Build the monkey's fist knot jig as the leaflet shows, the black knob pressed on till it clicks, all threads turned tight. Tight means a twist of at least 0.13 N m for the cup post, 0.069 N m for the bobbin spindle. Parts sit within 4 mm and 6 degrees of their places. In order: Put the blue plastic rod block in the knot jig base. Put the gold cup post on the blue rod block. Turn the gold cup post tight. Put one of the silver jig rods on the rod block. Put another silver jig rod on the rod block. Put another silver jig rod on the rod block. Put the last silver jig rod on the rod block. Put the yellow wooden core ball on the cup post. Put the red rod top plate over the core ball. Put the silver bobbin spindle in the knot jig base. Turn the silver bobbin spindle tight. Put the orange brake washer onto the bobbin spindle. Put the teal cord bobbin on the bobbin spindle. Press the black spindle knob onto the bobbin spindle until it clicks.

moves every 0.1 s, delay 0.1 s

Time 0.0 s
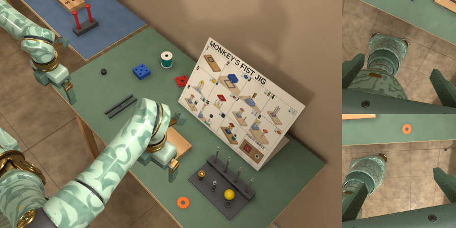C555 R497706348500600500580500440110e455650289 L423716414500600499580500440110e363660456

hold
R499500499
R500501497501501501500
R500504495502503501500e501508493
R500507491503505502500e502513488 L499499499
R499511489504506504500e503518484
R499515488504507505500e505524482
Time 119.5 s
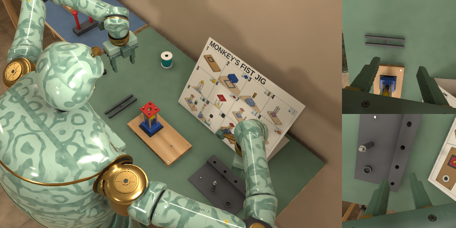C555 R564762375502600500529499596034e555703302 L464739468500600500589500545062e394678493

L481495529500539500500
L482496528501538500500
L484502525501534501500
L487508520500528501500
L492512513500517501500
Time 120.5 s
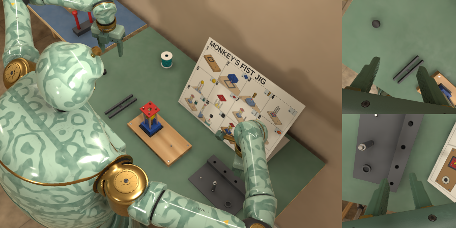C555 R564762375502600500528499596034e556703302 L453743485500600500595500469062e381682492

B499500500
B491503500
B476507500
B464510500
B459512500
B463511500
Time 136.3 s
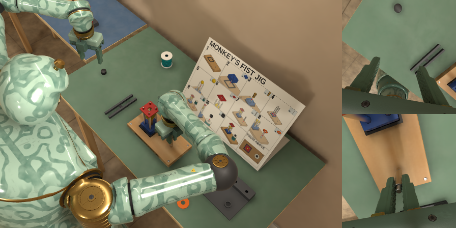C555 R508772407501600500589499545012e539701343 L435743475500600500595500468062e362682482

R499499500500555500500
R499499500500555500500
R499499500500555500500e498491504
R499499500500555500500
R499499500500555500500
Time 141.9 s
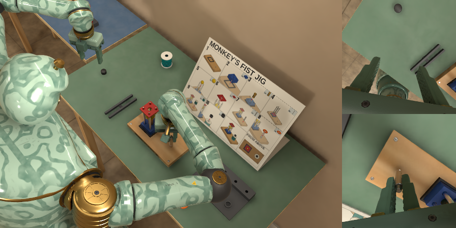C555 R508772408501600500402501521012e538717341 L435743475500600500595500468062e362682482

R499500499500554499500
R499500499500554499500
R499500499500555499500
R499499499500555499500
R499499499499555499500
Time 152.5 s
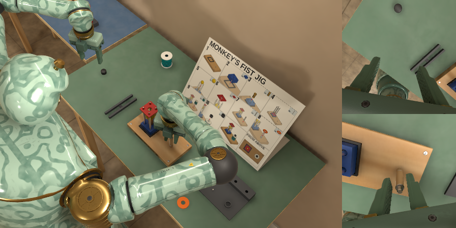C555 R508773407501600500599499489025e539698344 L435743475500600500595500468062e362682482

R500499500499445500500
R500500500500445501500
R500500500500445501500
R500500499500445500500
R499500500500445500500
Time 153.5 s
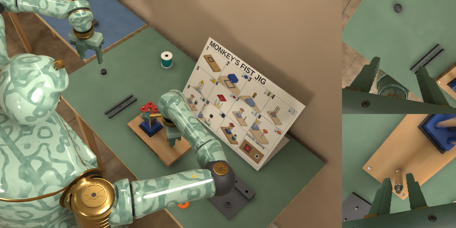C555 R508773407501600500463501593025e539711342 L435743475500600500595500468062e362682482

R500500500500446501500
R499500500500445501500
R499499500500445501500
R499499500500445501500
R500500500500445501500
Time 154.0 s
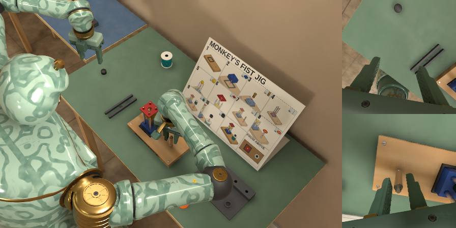C555 R508772408501600499401501517025e538717341 L435743475500600500595500468062e362682482

R500500500500445500500
R500500499500447500500
R499500499500457501500
R500500500500469501475
R500500500500483500500
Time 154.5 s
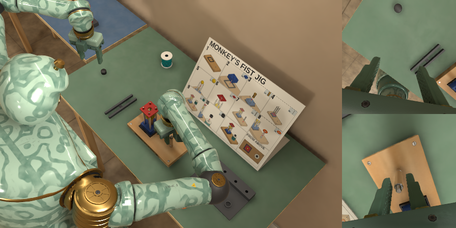C555 R508773408501600500422501437021e537723341 L435743475500600500595500468062e362682482

R500499500500494500500
hold
R500499499500503500500
R500499499500512500500
R500499500500523500500
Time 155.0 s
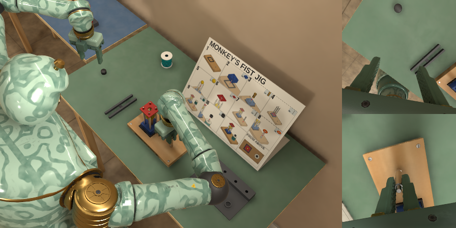C555 R508773408501600500421501439012e537723341 L435743475500600500595500469062e362682482

R500499500500537499500
R500499499500547499500e502492500
R500499499500552499500
R500499499500553499500
R499499499500553499500
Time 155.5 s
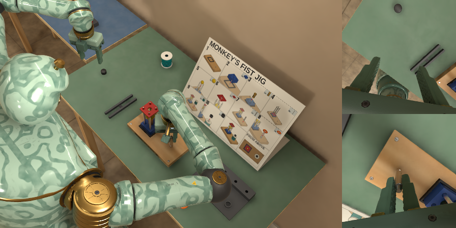C555 R508773408501600500402501518012e538718341 L435743475500600500595500468062e362682482

R499499499500553499500
R499499499500553499500
R499499499500553499500
R499499499500553499500
R499499499500553499500
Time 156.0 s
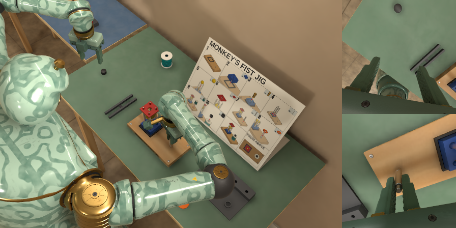C555 R508773408501600500462500592012e539711341 L435743475500600500595500468062e362682482

R499499500499553499500
R499499500499553499500
R498499500500553499500
R498499500500553499500
R499499500500553500500
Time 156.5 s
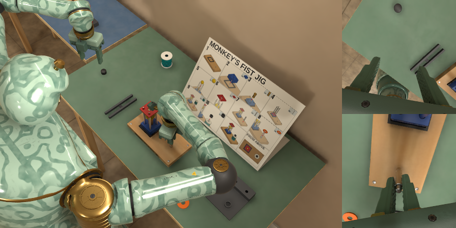C555 R508773407501600500556499583012e539705342 L435743475500600500595500468062e362682482

R499499500500553500500
R499499501500553500500
R499499501500553500500
R499499501500553500500
R499499501500553499500
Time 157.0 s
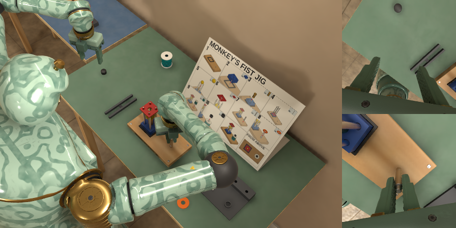C555 R508773407501600500600499498012e539698344 L435743475500600500595500468062e362682482

R499499501500554499500
R499499500500554500500
R499499499500553500500e499491501
R499499499500552500500
R499499500500545499500
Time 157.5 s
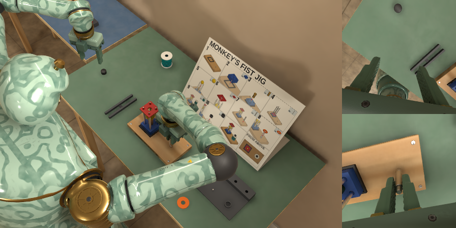C555 R508773407501600500554499416013e538693345 L435743475500600500595500468062e362682482

R499499500500535499500
R499499500500525500500
R499499500500517500500
R500499500500511500500
R500499500500506499500
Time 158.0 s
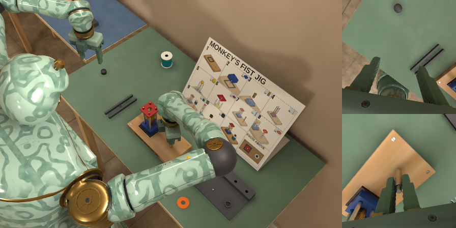C555 R508773407501600500513500401012e537689347 L435743475500600500595500468062e362682482

hold
R500499500500501500500
hold
hold
R500499500500508500500
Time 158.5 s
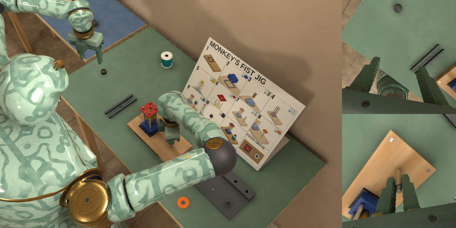C555 R508773407501600500511500401012e537689347 L435743475500600500595500468062e362682482

R500499500500516500500
R500499500500520500500
R499499500500521499500
R499499500500517499500
R499499500500511500500
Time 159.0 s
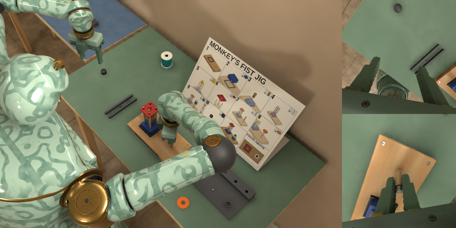C555 R508773407501600500479500402012e536687348 L435743475500600500595500468062e362682482

R499499500500507500500
R500499500500505500500
hold
hold
R500499500500500500511
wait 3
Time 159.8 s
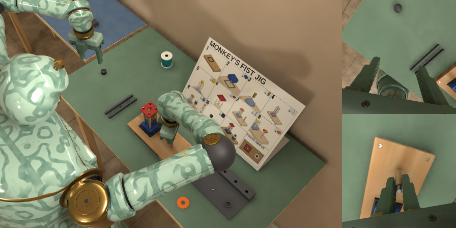C555 R508773407501600500471500404012e536686348 L435743475500600500595500468062e362682482

hold
hold
R499499500
R499494500
R499486499
R500476499
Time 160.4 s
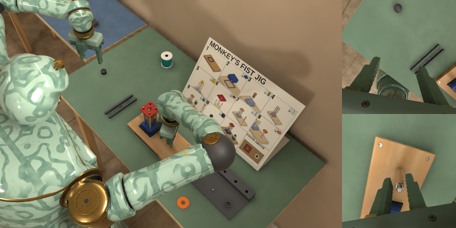C555 R508771407501600500471500404023e536684347 L435743475500600500595500468062e362682482

R500470497500498500504
R501474490500494500500
R503483480500489500507
R506497468500482500500
R508509459500477501508
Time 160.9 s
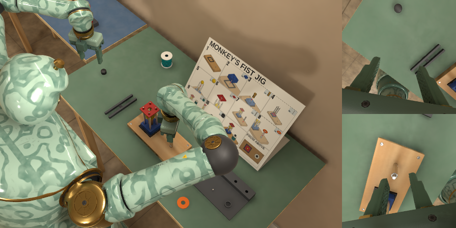C555 R509760401502600500483501401034e537679336 L435743475500600500595500468062e362682482

R508516453499474501500
R508518451499473500507
R508518450500472500500
R509518450500472500508
R509518450499473500500
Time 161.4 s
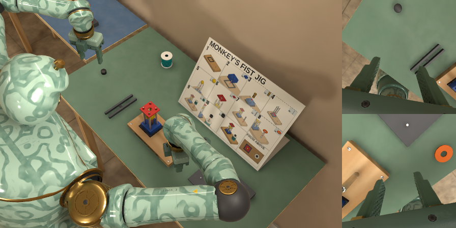C555 R514768376500600501533501405057e541690309 L435743475500600500595500468062e362682482

R508519452499474500505
R507522459499477500500
R505523469499482499500
R503520482499490499500
R501515492499496500500
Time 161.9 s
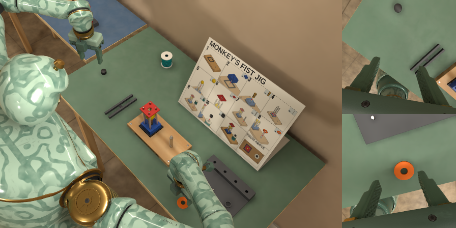C555 R519780355501600500568500426062e536700289 L435743475500600500595500469062e362682482

R501508498
hold
hold
hold
R500503500
R500506501501500499500
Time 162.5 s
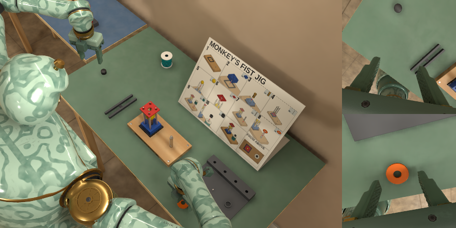C555 R519783355500600500569499428062e536701289 L435743475500600500595500468062e362682482

R500510501
R500512501
R500511501
R500507501
hold
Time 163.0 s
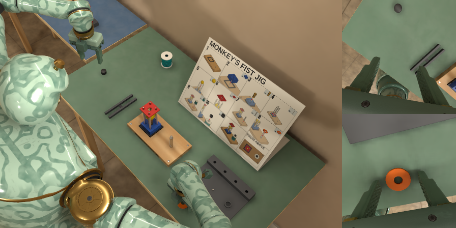C555 R519788355501600500569500428062e537703291 L435743475500600500595500468062e362682482

hold
R500500499500500500460
R500500499500500500460
R500500499500500500460
R500500500500500500490
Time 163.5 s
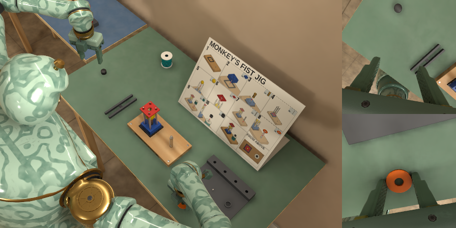C555 R519789355501600501569500428042e537703291 L435743475500600500595500468062e362682482

R500500500500500500490
R500500500500500500490
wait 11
R499494500
R499487501
R498477507
R497469515
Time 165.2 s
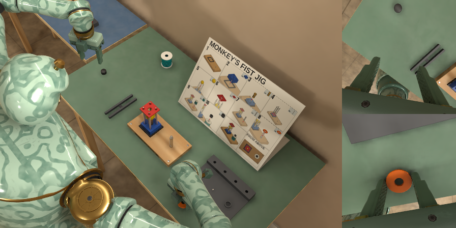C555 R519785356501600501569500428042e536701291 L435743475500600500595500468062e362682482

R495469528
R493474539
R491477546
R491478548
R491479548
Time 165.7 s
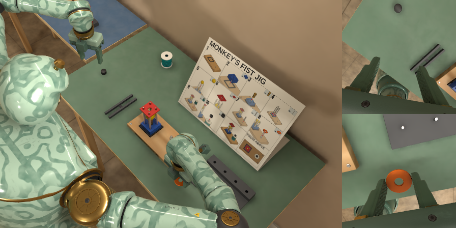C555 R515770374501600500569499428042e541692313 L435743475500600500595500469062e362682482

R491479548
R491479548
R491481547
R492488541
R493496533
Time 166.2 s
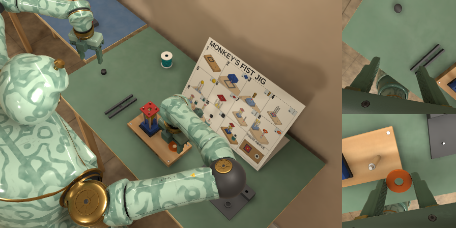C555 R510760399501600499569499427042e539684338 L435743475500600500595500468062e362682482

R496505520
R499510509
R500508502
hold
hold
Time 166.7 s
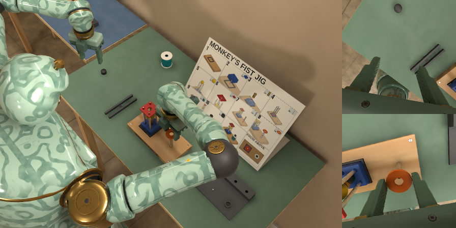C555 R508763407501600500569499428042e537686343 L435743475500600500595500468062e362682482

hold
hold
hold
R501499499
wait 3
R499503500
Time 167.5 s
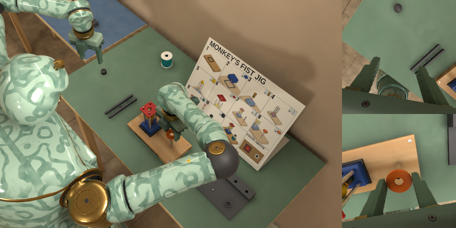C555 R509763407501600500569499428042e537686343 L435743475500600500595500468062e362682482

R498507500
R499508500
R499508500
R499509500
R500511500
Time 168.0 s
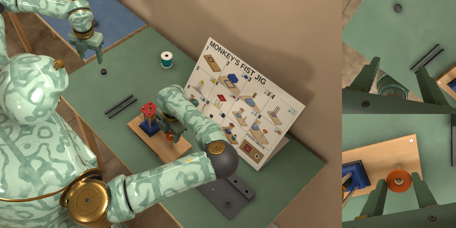C555 R508767407501600500569499428042e538689344 L435743475500600500595500468062e362682482

R500515499
R500520499
R500522499
R501521499
R500521500
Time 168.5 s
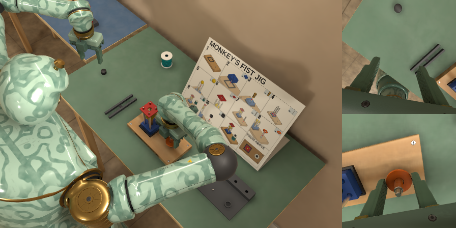C555 R508777407501600500569500428042e538696346 L435743475500600500595500468062e362682482

R500520499
R500515499
R500509499
hold
hold
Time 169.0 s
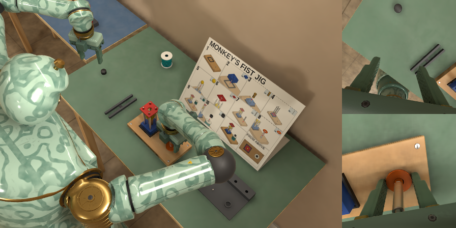C555 R508784407501600501569500428042e538700347 L435743475500600500595500468062e362682482

R500501499500500500510 L504501502
R500500499 L510503506
R500494499 L520507512
R500486500 L528510518500500500503
R500476501 L535512522
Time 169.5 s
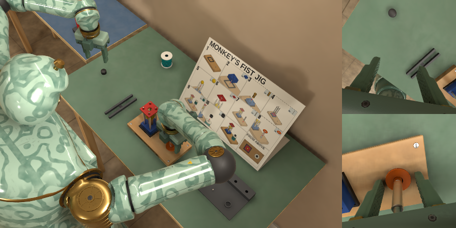C555 R508781407501600501569500428052e538698346 L443746480500600500595500468066e370682484

R499468501 L538513524500499500500
R499464500 L540514525
R500463499 L540514525500500499503
R503463495 L541514525
R507464490 L540514525
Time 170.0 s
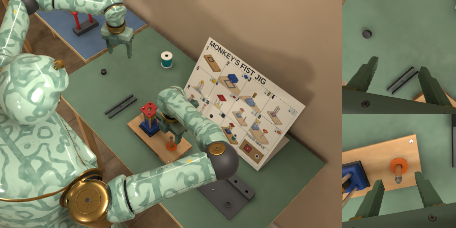C555 R509763406501600501569499428052e538686342 L464753494500600498595500469068e393685485

R513468479500500501500 L538515524501499500500
R520473468 L536517522501499500503
R525477461 L530520518
R527480458 L523522514
R527481458499501501500 L513519509
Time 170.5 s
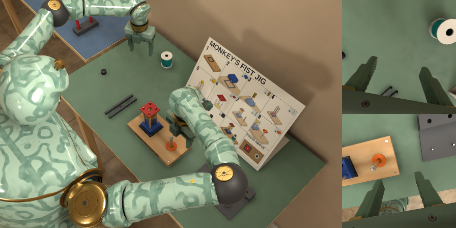C555 R520749390501600501569500427052e540681320 L481764505499600499595501470071e415694479

R527481458 L505514504
R527481457 L501507501
R527483458
R524490462
R520498469
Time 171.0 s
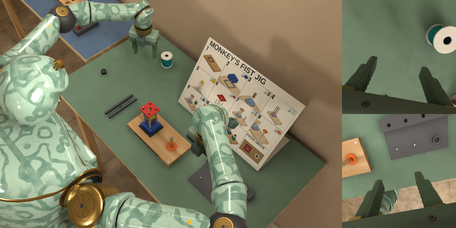C555 R535740369500600501568501427052e536684295 L482768506500600499595500470071e417697479

R513506480
R506510491
R502507497
hold
hold
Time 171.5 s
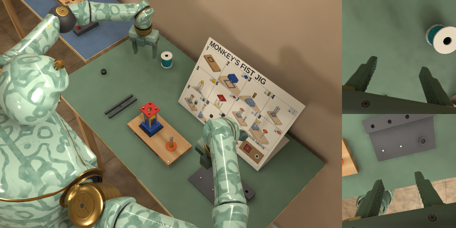C555 R539742363500600500568500427052e535687290 L482768506500600499595500470071e417697479

hold
B501499500
B505498500
B509496500
B514493500
B518491500
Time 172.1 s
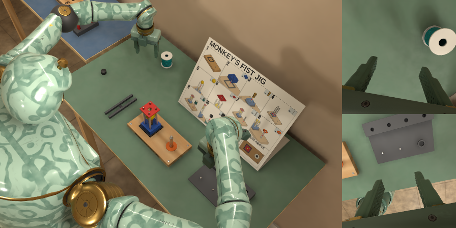C555 R542742365500600500568499427052e539687292 L486768507500600499595500470071e421697480

B521489500
B522489500
B522489501
R499500500 B521489501
B519490500
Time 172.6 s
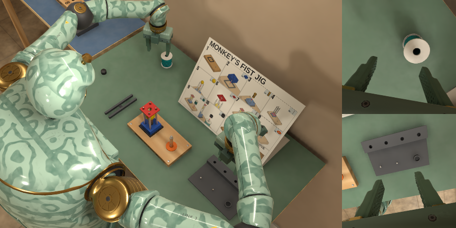C555 R555743369500600500568500427052e551687295 L498768511500600499595500470071e433697483

B515493500
B511495500
hold
hold
hold
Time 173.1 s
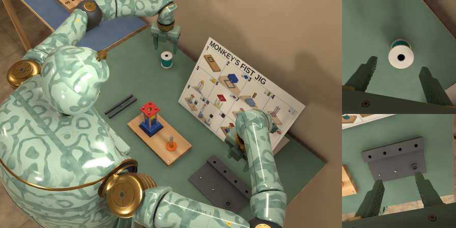C555 R560743370500600500568500427052e556687297 L503768512500600499595500470071e438697485

hold
hold
L501505501
L502511501
L503520501
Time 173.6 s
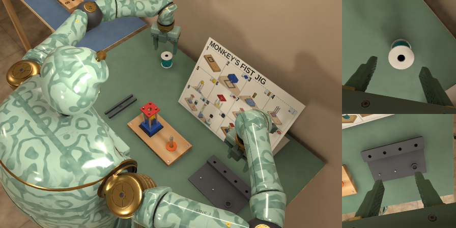C555 R560743370500600500568500427052e556687297 L504770512500600499595500470071e439698484

L503525502
L502527501
L500526500
L500525500
L500523500
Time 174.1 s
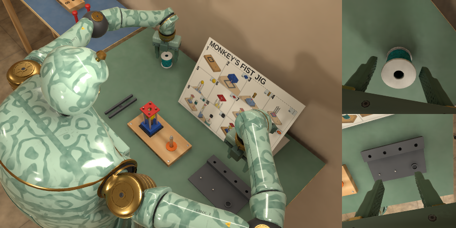C555 R560743370500600500568500427052e556687297 L505784513499600499595500470071e443708482

L500517500
L500511500
L500505500
hold
hold
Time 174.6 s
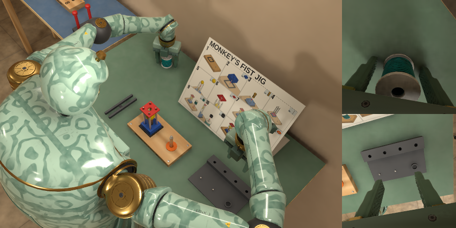C555 R560743370500600500568500427052e556687297 L505790513500600499595500470071e444711481

L499500500500500500460
L499500500500500500460
L500500499500500500460
hold
hold
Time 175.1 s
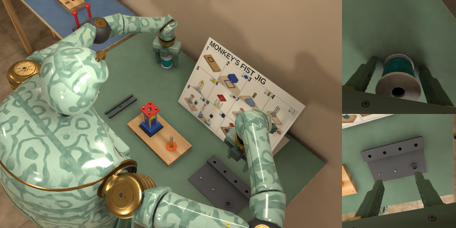C555 R560743370500600500568500427052e556687297 L505790513500600499595500470050e444711481

L499500500500500500460
L499500500500500500490
L499500500500500500490
L499500500500500500490
hold
hold
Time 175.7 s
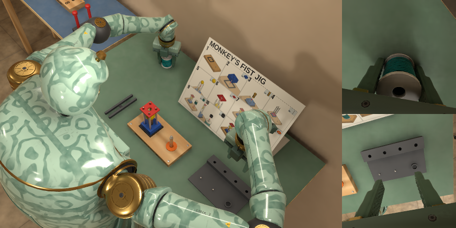C555 R560743370500600500568500427052e556687297 L505790513500600500595500470050e444711481

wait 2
L500494500
L500486500
L499474500
L499466499
L499463498
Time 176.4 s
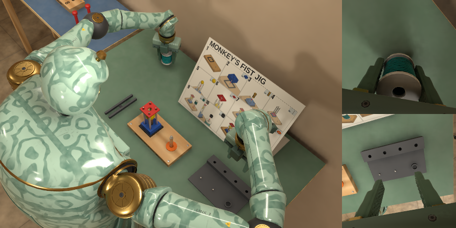C555 R560743370500600500568500427052e556687297 L505780513500600500595500470050e441705483

L500463494
L500463487500502500500
L500465479500503500500
L500470469499504500500
L501475460499506500500
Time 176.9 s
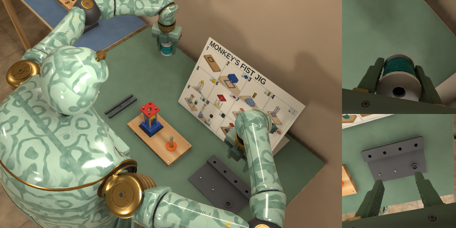C555 R560743370500600500568500427052e556687297 L505762504501600500594499466050e436692485

L501482454500507501500
L501487449500507501500
L502491446499507500500
L502493445499508500500
L502493444499508500500
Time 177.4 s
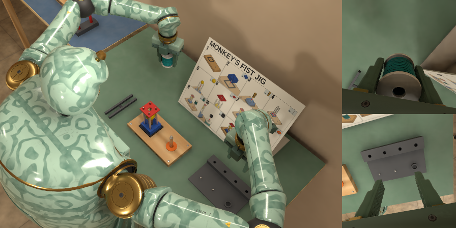C555 R560743370500600500568500427052e556687297 L506755477500600500589500454050e435685484

L502493444499508500500
L502493444499508500500
L502494445499507500500
L502494445500507500500
L502494445500508500500
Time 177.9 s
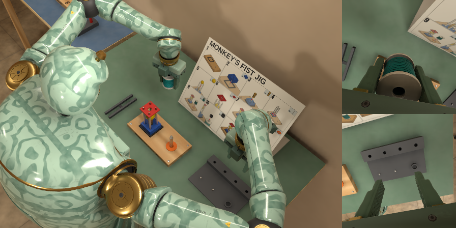C555 R560743370500600500568500427052e556687297 L508751448500600500582500442050e443681479

L502493445499508500500
L502493445499508500500
L502493445499508500500
L501495446500508500500
L501504452500507500500
